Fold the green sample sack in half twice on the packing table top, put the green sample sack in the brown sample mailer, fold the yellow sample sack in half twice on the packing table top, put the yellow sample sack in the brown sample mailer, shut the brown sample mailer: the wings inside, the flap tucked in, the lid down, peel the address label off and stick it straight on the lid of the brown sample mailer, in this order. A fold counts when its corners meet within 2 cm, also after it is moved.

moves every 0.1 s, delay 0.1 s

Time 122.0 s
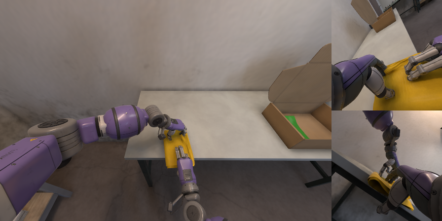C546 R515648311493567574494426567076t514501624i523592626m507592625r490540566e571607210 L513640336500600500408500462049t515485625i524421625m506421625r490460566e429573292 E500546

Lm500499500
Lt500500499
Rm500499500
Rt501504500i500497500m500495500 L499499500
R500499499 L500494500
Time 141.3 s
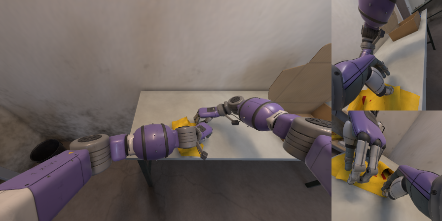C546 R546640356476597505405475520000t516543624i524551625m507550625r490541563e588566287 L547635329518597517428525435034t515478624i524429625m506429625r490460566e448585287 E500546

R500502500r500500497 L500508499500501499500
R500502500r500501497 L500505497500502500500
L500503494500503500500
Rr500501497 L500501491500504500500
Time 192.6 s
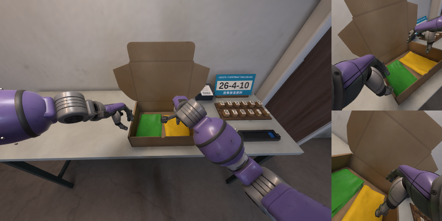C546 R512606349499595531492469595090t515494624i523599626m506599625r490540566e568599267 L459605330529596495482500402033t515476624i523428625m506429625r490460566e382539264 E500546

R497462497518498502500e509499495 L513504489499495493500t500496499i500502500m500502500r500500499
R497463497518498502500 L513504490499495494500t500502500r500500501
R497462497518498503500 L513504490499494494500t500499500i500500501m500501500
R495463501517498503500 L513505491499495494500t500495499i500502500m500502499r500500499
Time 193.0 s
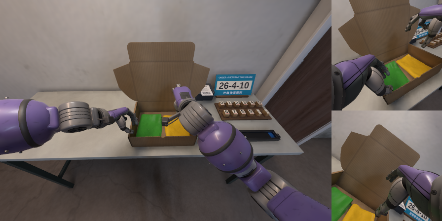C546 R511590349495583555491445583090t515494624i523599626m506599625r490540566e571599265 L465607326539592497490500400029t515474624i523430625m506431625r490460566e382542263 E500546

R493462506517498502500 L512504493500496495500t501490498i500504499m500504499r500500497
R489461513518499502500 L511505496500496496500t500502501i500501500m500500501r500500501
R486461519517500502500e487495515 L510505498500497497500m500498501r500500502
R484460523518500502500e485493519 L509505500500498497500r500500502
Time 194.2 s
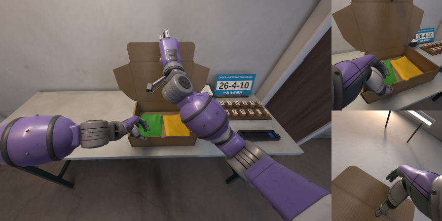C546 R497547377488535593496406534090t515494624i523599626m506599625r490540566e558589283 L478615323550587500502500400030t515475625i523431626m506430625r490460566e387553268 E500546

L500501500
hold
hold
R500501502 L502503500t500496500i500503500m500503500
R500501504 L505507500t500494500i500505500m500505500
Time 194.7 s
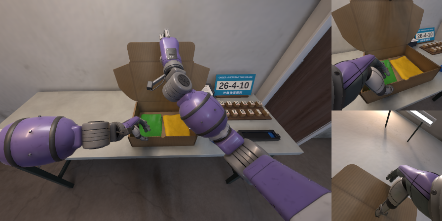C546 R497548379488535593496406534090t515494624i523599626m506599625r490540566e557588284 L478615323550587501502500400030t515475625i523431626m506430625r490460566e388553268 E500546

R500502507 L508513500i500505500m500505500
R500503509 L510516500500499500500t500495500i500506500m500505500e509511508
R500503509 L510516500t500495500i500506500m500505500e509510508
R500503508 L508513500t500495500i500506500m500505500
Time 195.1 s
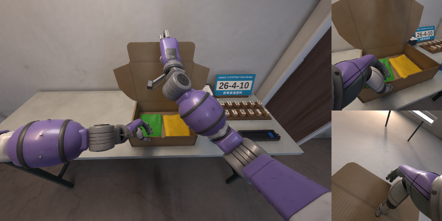C546 R497548381488535593496406534090t515494624i523599626m506599625r490540566e557588285 L481620323550587501502500400018t515470625i523436626m506436625r490460566e390557271 E500546

R500503505501499500500 L505508500t500495500i500506500m500505500
R500506502 Lt500495500i500506500m500505500
R500507500500500500500 L501501499t500495500i500506500m500505500
R500507499 Lt500495500i500506500m500505500
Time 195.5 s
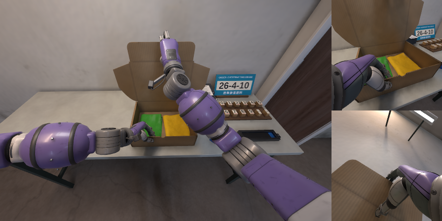C546 R497550384488534593495406534090t515494624i523599626m506599625r490540566e556588285 L483624323550587501503500400006t515464625i524444626m506442625r490460566e392559272 E500546

R500508496 Lt500498500m500505500
R500508492 Lt500495498i499504498m500502499
R501507483 Lt501488496i498507497m500504498r500500498
R501508475e510511487 Lt502482493i498509496m499506496r500500497
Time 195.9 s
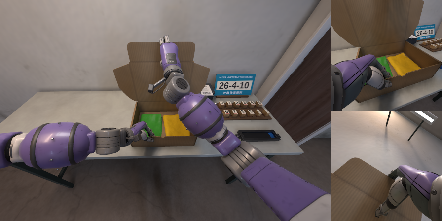C546 R497553382488534593496406534091t515494624i523601625m506599625r490540566e556590282 L483624323550587501503500400000t515462625i524447627m506446626r490460566e392559272 E500546

R501510471i500495501 Lt502482493i498510496m499507496
R501512471i500493502 Lt502482493i497511496m499508496r500500497
R501515472498500499500i500490502 Lt501485495i497510496m500507497r500500497
R500519473497500499500i500488503 Lt501488496i497509497m500505498
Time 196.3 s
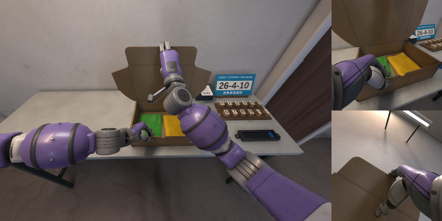C546 R497555370487533593496406533094t515494624i524607623m506599625r490540566e559595276 L483624323550587501503500400000t515460624i525447626m506447625r490459563e392560272 E500546

R500523475495500499500i500485504 Lt501486495i498510496m500506497r500499497
R501527478492500498500i499482505e508509483 Lt502484494m499507497
R501531481489501498500i499478506e509507486 Lt502482493i497511495m499508496r500499497
R502535484487501498500i499473507m500497501
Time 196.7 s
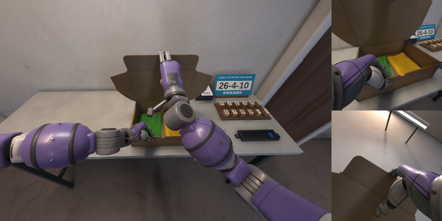C546 R498560359487537592496407536096t515494624i525613620m506602625r490540566e562599269 L483624323550587501503500400000t515460625i525447626m507446625r490459559e392560273 E500546

R502536489485500497500i499472507 Lr500499498
R502528491486500497500i499482503
R501525494487500497500
R501524500488500498500 Lt502488496i498509497m500505498r500499499
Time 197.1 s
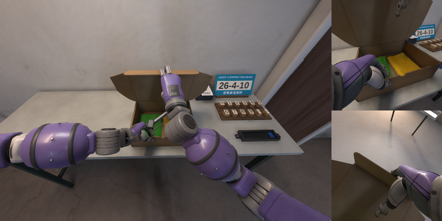C546 R498571351488551585494414551093t515494624i524602625m506602625r490540566e565602264 L483624323550587501503500400000t515460624i524447626m506447625r490458556e392560272 E500546

R500521504i498477504m500492501 Lt502486495m499506497
Ri498473504m500488501 Lt502484494i497511496m499507497
R500515505i498470505m499485502 Lt502482493m499508496
Ri498468505m499482502
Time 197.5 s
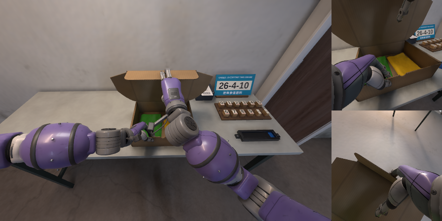C546 R499574350488555583494417555096t515494624i524609623m507610623r490539564e565602263 L483624323550587501503500400000t515460625i524447626m506447625r490457556e392560273 E500546

Ri498466504m499481502r500502502
R500511506i498464504m500479502r500502503 Lt502488495i498509496m500505497
R500508506i498463504m500477502
R500504506494501497500i498462503m500476502 Lt502488496
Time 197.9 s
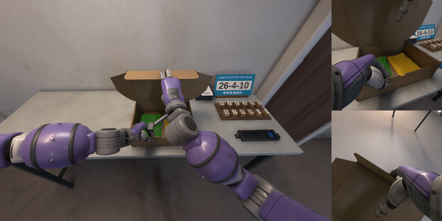C546 R499573351488555583494416554096t515494624i524606623m506607624r491539564e565602264 L483624323550587501503500400000t515460624i524447626m506446625r490457555e392560273 E500546

R500499506495501498500i498462503m499476501 Lt502487496i498509497
R500496507497500498500i497463502m499477500r499502504e501493512
R500494508499499498500r499503504
R501492510500499499500r499503504
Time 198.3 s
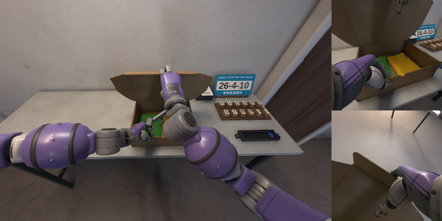C546 R498568351489553584494415552085t516494624i524594626m506594626r490539565e563601266 L483624323550587501503500400000t515460625i524447626m506447625r490457555e393560273 E500546

R500490512502499499500i498475500r499503504
R500487512505499499500i498480500m500494500
R500483511507499499500i498486500m501500500
R500479510509499499500i499490500m500507500r499504505
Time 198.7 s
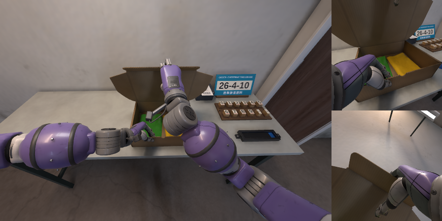C546 R498562355489547588496412547074t516494624i523583627m506584625r490539565e563599268 L483624323550586501503500400000t516461625i524447626m506447625r490457555e392560272 E500546

R500479509510499499500i499494501m500513500 Lt502486495m499505498
R500484507508499499500i499497501m500512500e502495507 Lt502484494i497510496
R500490505506499499500i499499501m500508500e504495505 Lt502482493m499507497
R500495503i499500501m500504500 Lt502481493i497511496
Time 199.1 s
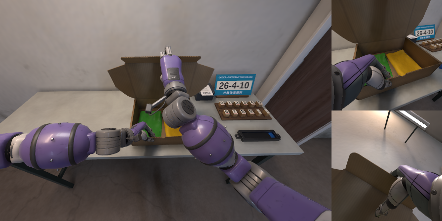C546 R498554359489536592497407536083t516494624i523587627m506597625r490539565e561598271 L483624323550586501503500400000t515460625i524448626m506446625r490457555e393560272 E500546

Ri499501501r499505506
Ri499500500r499505506 Lt502487496i498508497m500505498
Ri499498500 Lt502486495i498509496
Ri499496501 Lt503483494i498510496m500506497
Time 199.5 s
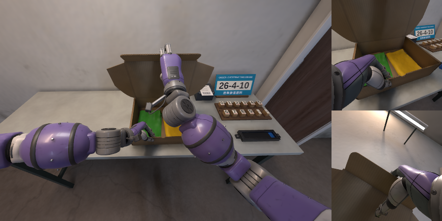C546 R498554360488534593497406534089t516494624i523597626m506599626r490540566e561597272 L483624323550586501503500400000t515461625i524448626m506447625r490457555e393560272 E500546

R501501502i500496501 Lt503481492i498511495m500507496
R501501504i500496501
R500503507 Lt501486495i497508497m499504498
R500504509r500503504
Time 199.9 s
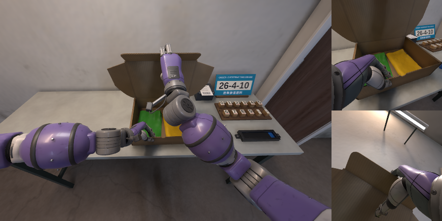C546 R498554361488534593497406534090t516494624i523600625m506599626r490541567e561597272 L483624323550587501503500400000t516461625i525448626m507447625r490457555e392560272 E500546

R500504510i500494502
R500504511r500501502 Li497509496m500505498
R500506511i500501500r500498498 Lm500504498
R500507510i500501499r501497496
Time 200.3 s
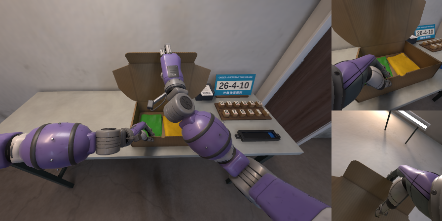C546 R498555365488534593496406534089t516494624i523596627m506599626r489543570e561597273 L483624323550587501503500400000t515460625i524447626m506447625r490457555e392560272 E500546

R500507509i500501499
R499507508i500499500
R499506503r500499499
R499504498
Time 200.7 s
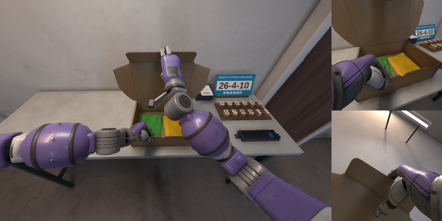C546 R498558369488534593496406534091t516494624i524601625m506599626r490541567e560596274 L483624323550587501503500400000t515460625i524447626m506446625r490457555e392560272 E500546

R500500493i500496501
R500497490i500495501
R500496491
R500497494
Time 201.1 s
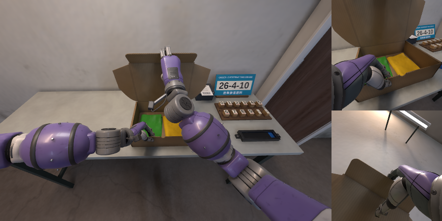C546 R498557365488534593496406534090t516494624i523599625m506599626r490540566e560597273 L483624323550587501503500400000t515460625i524447626m506446625r490457555e392560272 E500546

hold
Ri500501500
R500500499
hold
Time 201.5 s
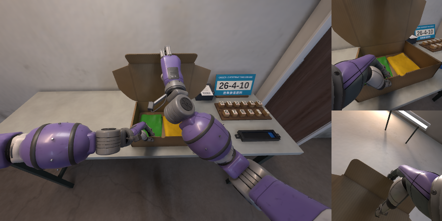C546 R498557364488534593496406534089t516494624i524598626m506599626r490540566e561597272 L483624323550587501503500400000t515460625i524447626m506446625r490457555e392560272 E500546

Ri500501500
hold
R500497498
R500494496e503497503
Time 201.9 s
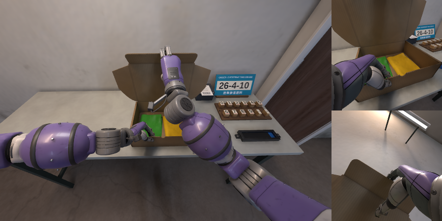C546 R498557364488534593496406534090t516494624i524600625m506599626r490540566e561597272 L483624323550587501503500400000t515460625i524447626m506446625r490457555e392560272 E500546

R501491492498501500500
R503490487494501500500
R506492483489501499500
R510497480485501498500
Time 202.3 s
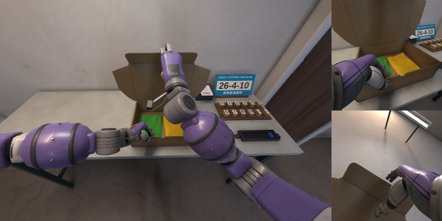C546 R499553360489540591496408539090t516494624i524600625m506599626r490540566e562596273 L483624323550587501503500400000t515460625i524447626m506446625r490457555e392560272 E500546

R512505481484501498500
R513509483484501498500
R510509487487501498500e505497504
R507506491491501499500e503497504
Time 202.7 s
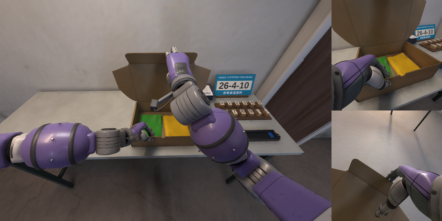C546 R504556352491559580494420559090t516494624i524600625m506599626r490540566e564595275 L483624323550587501503500400000t515460625i524447626m506446625r490457555e392560272 E500546

R503504496
R501501499498501500500
hold
R500500500500500500500
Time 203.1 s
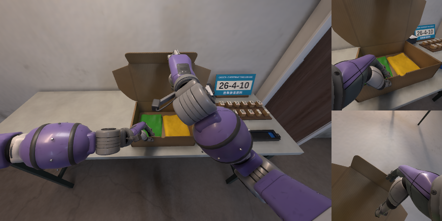C546 R506557350493564576494424564090t516494624i524600625m506599626r490540566e564594275 L483624323550587501503500400000t515460625i524447626m506446625r490457555e392560272 E500546

R500500500
Ri497500500m498507499r500498500
Ri499508498m498508499r499500504
Rm499508499
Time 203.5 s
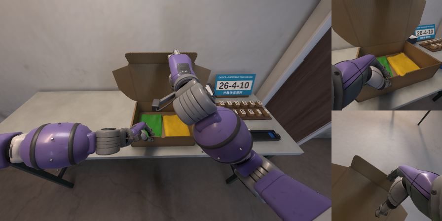C546 R506557350493564576494423564092t516494624i522600625m505603625r490539567e564594275 L483624323550587501503500400000t515460625i524447626m506446625r490457555e392560272 E500546

Ri502506498m500508498r499500504
Ri501503499m500508498r499501504
Ri501503499m500508498r499501504
Ri500503499m500508498r499501504
